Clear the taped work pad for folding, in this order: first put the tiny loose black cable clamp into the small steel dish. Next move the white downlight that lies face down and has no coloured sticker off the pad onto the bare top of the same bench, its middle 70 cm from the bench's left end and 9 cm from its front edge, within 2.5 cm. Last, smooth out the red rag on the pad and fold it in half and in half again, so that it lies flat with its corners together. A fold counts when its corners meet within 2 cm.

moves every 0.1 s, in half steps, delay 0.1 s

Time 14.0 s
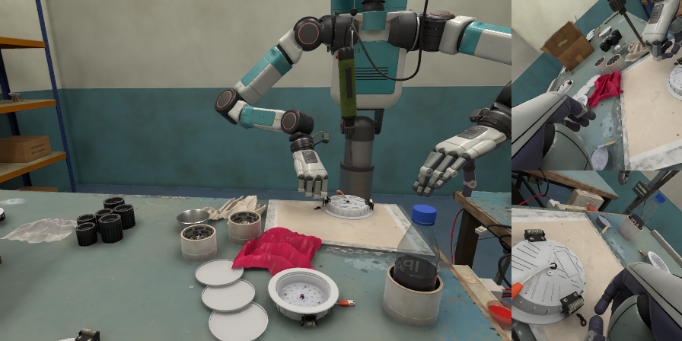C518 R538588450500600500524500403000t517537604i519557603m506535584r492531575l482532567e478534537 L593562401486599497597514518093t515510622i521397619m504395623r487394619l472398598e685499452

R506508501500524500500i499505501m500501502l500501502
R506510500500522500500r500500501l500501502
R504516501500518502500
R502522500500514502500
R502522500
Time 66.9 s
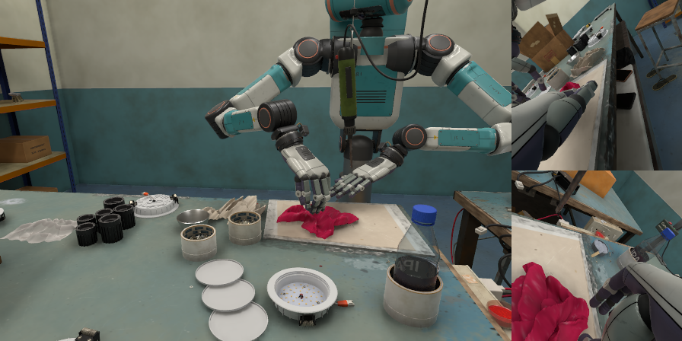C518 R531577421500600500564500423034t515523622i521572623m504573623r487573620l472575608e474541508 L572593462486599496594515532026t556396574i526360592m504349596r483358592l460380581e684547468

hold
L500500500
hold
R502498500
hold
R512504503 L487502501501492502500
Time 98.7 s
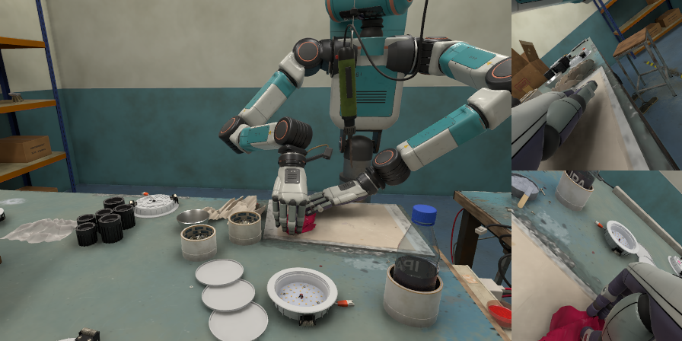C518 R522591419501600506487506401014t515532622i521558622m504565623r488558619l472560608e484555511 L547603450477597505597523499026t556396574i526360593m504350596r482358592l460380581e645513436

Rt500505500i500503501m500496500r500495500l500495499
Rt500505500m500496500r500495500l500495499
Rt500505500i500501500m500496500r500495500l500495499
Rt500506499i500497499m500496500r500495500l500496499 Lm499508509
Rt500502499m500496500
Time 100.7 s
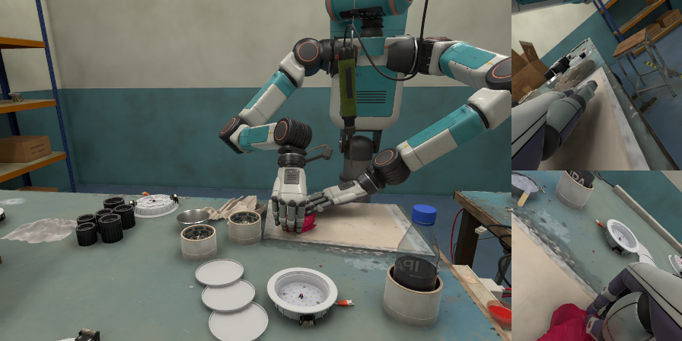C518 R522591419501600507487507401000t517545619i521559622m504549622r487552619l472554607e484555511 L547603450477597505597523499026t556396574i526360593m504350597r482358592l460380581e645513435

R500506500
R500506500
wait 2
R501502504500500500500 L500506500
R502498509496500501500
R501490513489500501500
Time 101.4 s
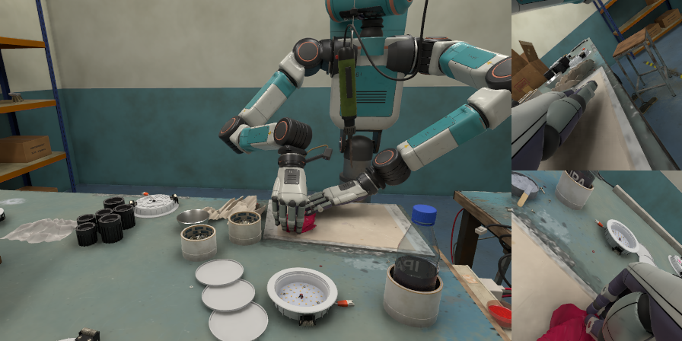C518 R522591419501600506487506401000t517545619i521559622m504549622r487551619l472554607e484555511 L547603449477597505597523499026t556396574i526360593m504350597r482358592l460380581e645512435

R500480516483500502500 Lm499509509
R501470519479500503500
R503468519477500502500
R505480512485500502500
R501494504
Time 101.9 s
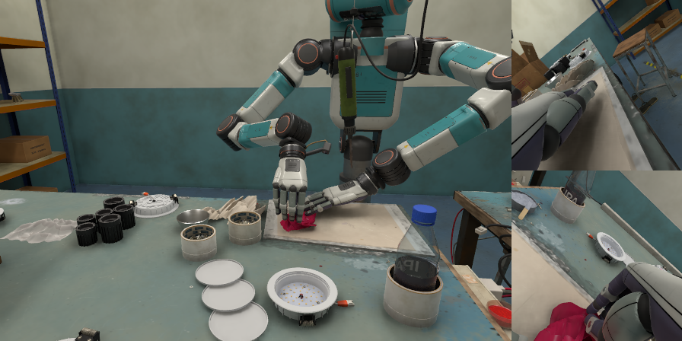C518 R523585423499599490487490401000t517546619i521559622m504549622r487551619l472554607e481554520 L547603449477597505597523499026t556396574i526360593m505350597r482358592l460380581e645513435

R501500502
R500500500 L502506500
R498500500
R500492510496500499500
R505480530485500500500
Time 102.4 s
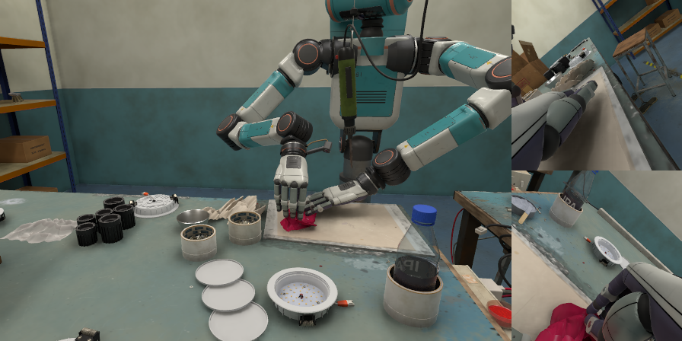C518 R523585423498599488487488402000t517546619i521559622m504549622r487551619l472554607e481554521 L547603449477597505597523499026t556396574i526360593m504350597r482358592l460380581e645512436

R509476548477500502500 Lm499509510
R511482563472500505500
R512492569468500504500 Lm498509510
R513506565466500504500e507494603
R513516557470500503500 L500506500
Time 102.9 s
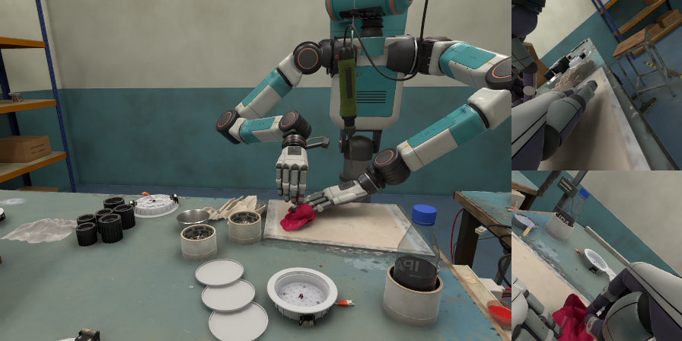C518 R525580436496594467488466407000t517546619i521559622m504549622r487551619l472554607e478552540 L547603450477597505597523499026t556396574i526360593m503350597r482358592l460380581e645513435

R512522544479500503500 L500506500
R507522529487500503500
R501512513 Lm500509509
hold
R500500500500500500500
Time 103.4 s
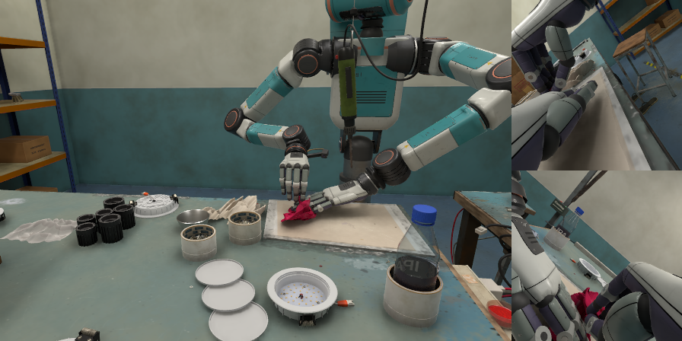C518 R527584446493587450489450414000t517546619i521559622m504549622r487551619l472554607e484552557 L547603449477597505597523499026t556396574i526360593m504350597r482358592l460380581e645513435

hold
L502506500
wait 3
R498502500 L506500501
R496504499 L514494501
R496504499 L529492501
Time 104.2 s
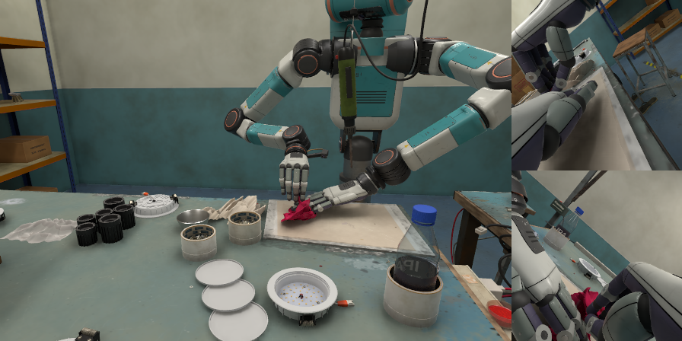C518 R527584446493587450489450414000t517546619i521559622m504549622r487551619l472554607e484552557 L547603449477597505597523499025t556396574i526360593m504351598r482358592l460380581e645512435

R496504501 L543496500m500506507
R498510501 L558498498499500498500m500504505
R497516503504500499500 L565498494497504497500m500503503
R497520503 L565492487494508499500
R498520501504500499500 L556486481492514498500m500501501
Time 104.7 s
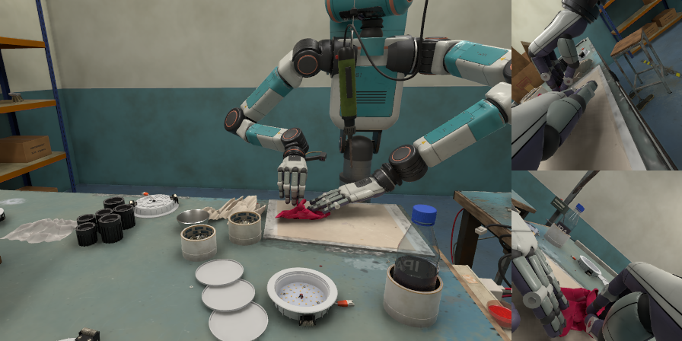C518 R526587446494587452489451413000t517546619i521559622m504549622r487551619l472554607e484552558 L560601449478598504598522498024t556396574i526360593m504354602r482358592l460380581e656509436

R500516502 L537476474494522499500m500496495
R500510500 L517468471498530500500m500494492
R500506500 L501468469500532498500m500494493
L492472473500530498500
L492484484500518498500
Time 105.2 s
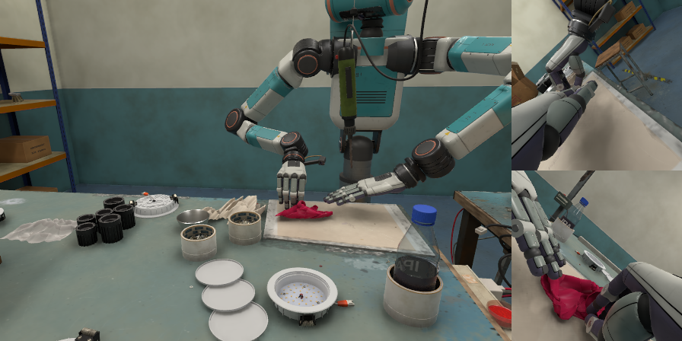C518 R526591446494588453489453413000t517546619i521559622m504549622r487551619l472554607e484553558 L568595442479598505595521475026t556396574i526360593m504350597r482358592l460380581e659499436

L497494495
hold
hold
R500496500 L494502492500508502500
R500494500500502500500 L486504482501518502500
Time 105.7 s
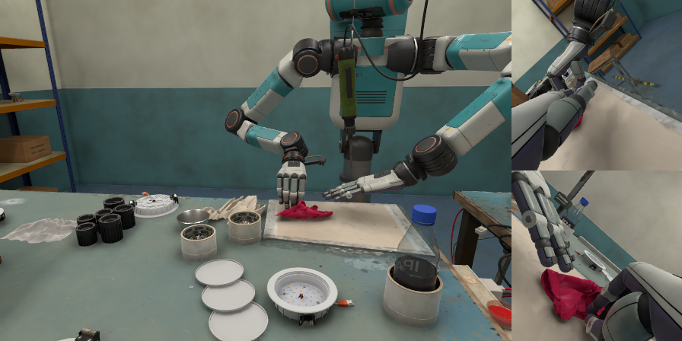C518 R526591446494588453489453413000t517546619i521559622m504549622r487551619l472554607e484553558 L567593440481598507592520468026t556396574i526360593m504349596r482358592l460380581e656496435

R500492498 L482506473501524502500
R500492498500504500500 L479506468501528502500
R500492500 L478506466502530500500
R502492500500502500500 L477506467500530500500e449530500
R500492498500502500500 L477510467500528502500e452542502
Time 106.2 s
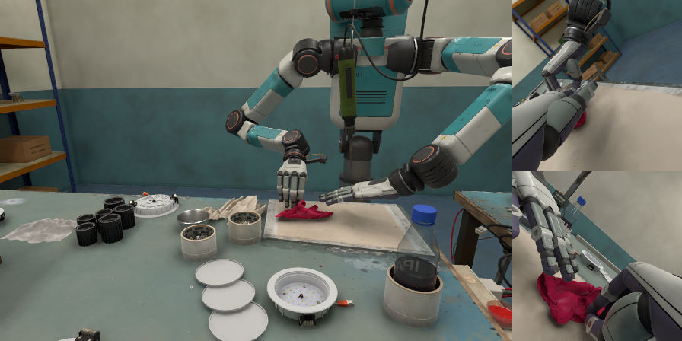C518 R526589446493588454486453413000t517546619i521559622m504549622r487551619l472554607e485554558 L562594433481597513582523447026t556396574i526360593m504349596r482358592l460380581e646501434

R500492498 L481516470500526502500e451552504
R500494498500502500500 L485526476498522500500e454550509
R500494500 L491534479497516497500e458552512
R502494500500502500500 L495536486497510497500e470548513
R504494501500504500500 L498532493499504498500e484538513
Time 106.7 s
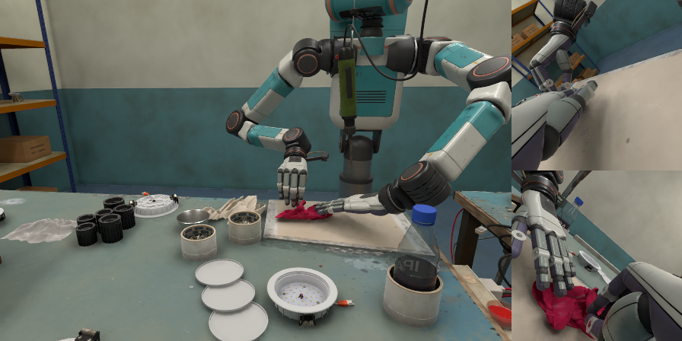C518 R526587445492588454485453413000t517546619i521559622m504549622r487551619l472554607e485554557 L558600425484597516568522430026t556396574i526360593m504349596r482358592l460380581e633514436

R512490503500514500500 L500518498499502498500
R523486508500522500500e554546497 Li500500499
R531488508500528500500e575558496
R533494506500530502500e588558495 L500504500i501501501m501503503r500501501
R533500508500526500500e583548496 Lm501503504
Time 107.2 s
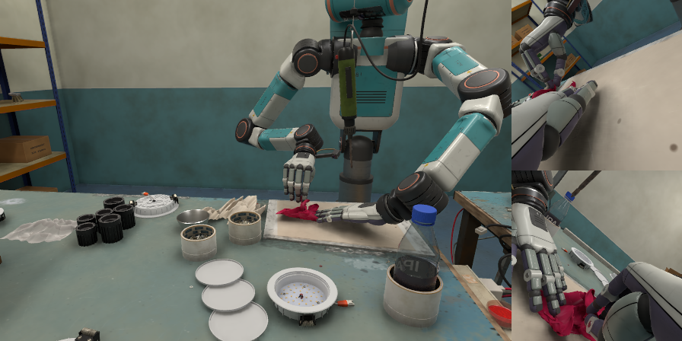C518 R530585447485588455472453416000t517546619i521559622m504549622r487551619l472554607e496563556 L557604424485598516566522428027t556396574i526359591m504347593r482357591l460380581e631520437

R527504507500520500500m500495498 Li501500500m501505506r500503503
R516504504 Li500501502m501506507
Lr500504504
R500500500500500500500t501515493i499491498 Li500501501m501507507
R500500500 Lm501507507r500503504
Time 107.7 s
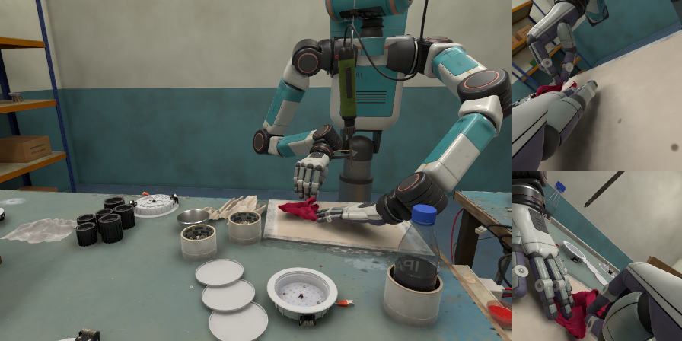C518 R536585448479588458460453421000t517546619i521559622m504548622r487551619l472554607e511571556 L557604424485597517566522428027t556396574i527360592m504348594r482358591l460380581e630520438

Rt501515493m501495498r500499500l500499500 Lm501507508r500503504
Rt501516492i500489497r500498500l500498500 Li499500500
Rm501494497 Lm500508509
Lm500507509
R500510500498500501500
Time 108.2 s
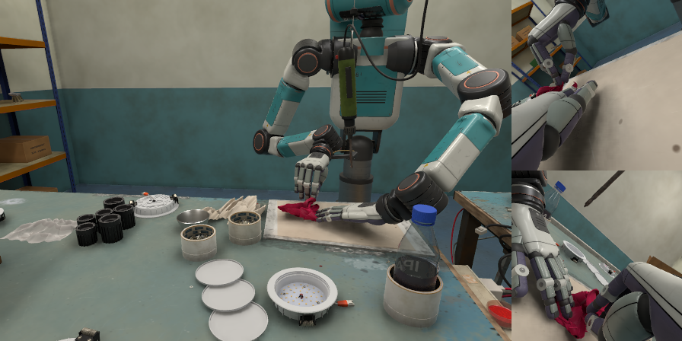C518 R536585448479588458460453422000t518547619i521560622m504547622r487550619l472552607e511571556 L557604424485597517566523428026t556396574i527360592m504349595r482358592l460380581e631520438

R502526500495500503500 Lm501508509
R504532499495500503500
R504530499495500503500 Lm500508509
R502522500496500501500 Lm500508509
Lm500509510
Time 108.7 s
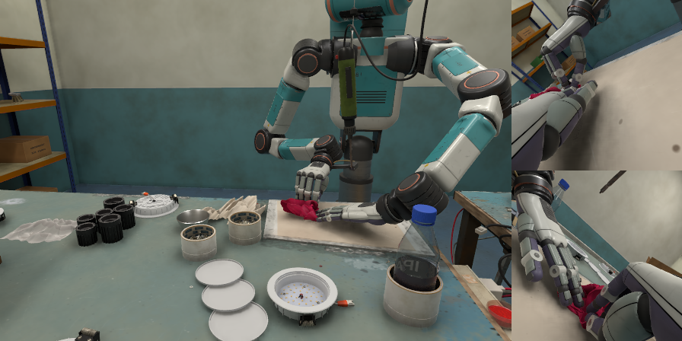C518 R536592448476586454461449424000t518547619i522560622m504546621r487550619l472552607e512571558 L557604424484597517566523428026t556396574i526360592m504349596r482359593l460380581e631520438

R500506500t500512495i499491498m500497499
Rt499506498i499495499m500499500
Rt498502499i499497499
Lm501509510
hold
Lm501510510
Lr501502502
L502502499m501510510
L506482491495500495500r500501502
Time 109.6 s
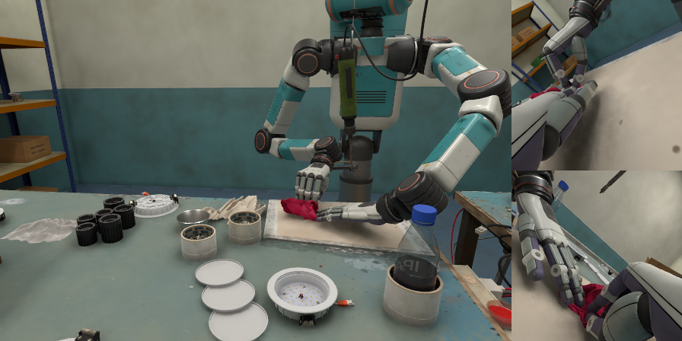C518 R536591448476585454461448424000t517547620i521561622m504546622r487550619l472552607e512571559 L557604424484597517566523428026t556396574i526360592m504350596r482359593l460380581e631520438

L505460487494500492500m501509510
L487444493492498492500r500499499
L473452500491500494500m500497498r500499498
L474494504493500494500m499493493
L482536506m499492492
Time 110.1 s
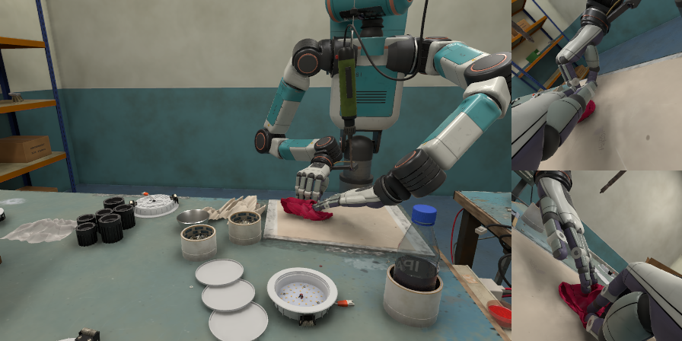C518 R536591448476585454461448424000t517547620i521561622m504546622r487550619l472552607e512571559 L555594423489599512567516427022t556396574i526360592m505358606r483360594l460380581e631510435

L489544503r500499499
L496534501m500497496
L500518502m500498496
Lm500498497
L500504500m500500499r499502503
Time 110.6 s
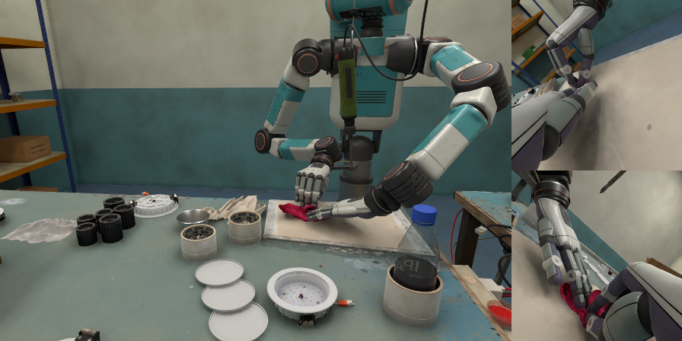C518 R536591448476585454461448424000t517547620i521561622m504546621r487550619l472552607e512571559 L552602423490599511567515428026t556396574i526360592m504349595r483357590l460380581e627516437

Lr499503504
Li501500500m500502502
Lm500502502
Lm500502503r499504504
L508494492m500502503r499504504
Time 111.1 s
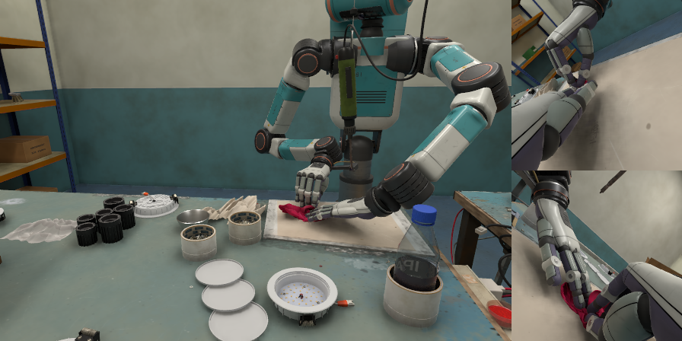C518 R536591448476585454461448424000t517547620i521561622m504546621r487550619l472552607e512571559 L552602423489599511567515427026t556396574i527360592m504349595r482357591l460380581e627516437

L519484480m500503503r500504505
L527466476499498498500m500502502
L523448481499496498500m500499500
L503450503502490500500m500499499r500499498
L477464525503486503500m500499499r500498497
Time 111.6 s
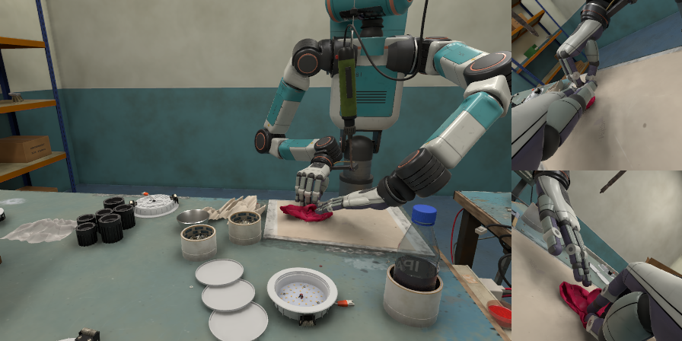C518 R536591448476585454461448424000t517547620i521561622m504546621r487550619l472552607e512571559 L557593419490599510569514429026t556396574i527360592m504351597r482361596l460380581e631511435

L465480534503486503500r500498497
L463494534503486503500
L478514523503490503500
L494530509503496505500
L507534498
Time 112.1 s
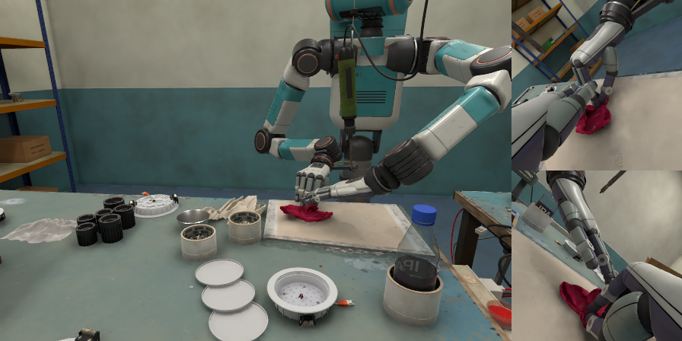C518 R536591448476585454461448424000t517547620i521561622m504546621r487550619l472552607e512571559 L550592427486598512576518438026t556396574i527360592m504350597r482359593l460380581e634508434

L516532492501500502500
L520530493501500502500
L517532496
L513532499
L507530498
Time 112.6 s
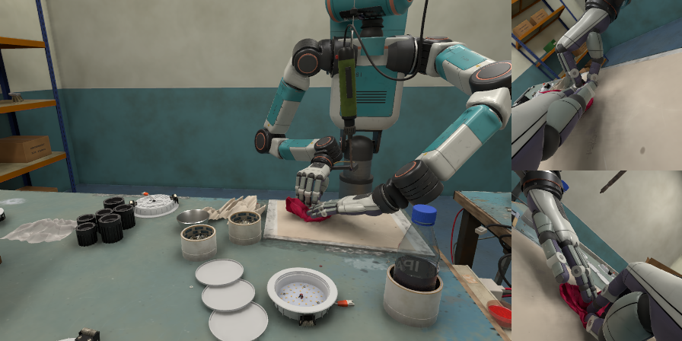C518 R536591448476585454461448424000t517547620i521561622m504546622r487550619l472552607e512571559 L554601426484598513576521438026t556396574i527360592m504350596r482359593l460380581e635515436

L502520499m500501501
hold
L502506500m500503504r501502503
Li499501501m500504505
Lm500504506r501503504
R500504500t498501500m500501501 Lm500505506r501503505
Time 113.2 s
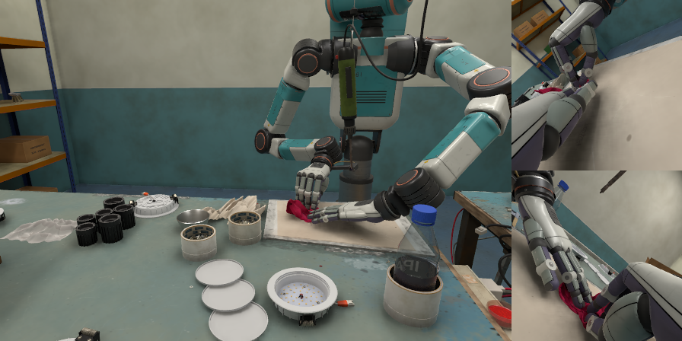C518 R536591448476585454461448424000t517547620i521561622m504546622r487550619l472552607e512571559 L554604425483598513576522438027t556396574i527359591m504348594r482357590l460380581e635519437

R500500500502500499500t498494501i500500499m500508502r500506501l499506501 Lm501505507
R500496500505500497500t498485502i500504500m499519503r500514501l500514501 Li500501501m501506507r501504505
R499492498505500497500t498481502i500506500m500517501r500516500l501516501 Lr501503504
R498492500505500497500t498481503m500512500l501512500 Lm500506507r501504505
R500492500507500496500t498483503m500507499r500506499 Lm500506507
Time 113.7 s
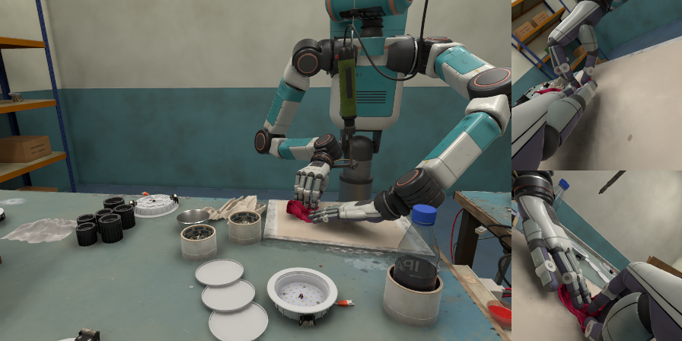C518 R536591448478587456460450423007t516540620i521564622m504561624r487562620l472564608e512571558 L554603425482597514576522439026t556396574i527360592m505349595r482358592l460380581e635519437

R498484500511500497500t498484502m500504499 Lm500507507
R494468499511496497500t498486502e483500477 Li500499500m500507508
R484452490509492496500t499493501e465494468
R462446472510488494500t500503500e442486452
R442452459514486493500t501507499 L502508500499502496500m499507508
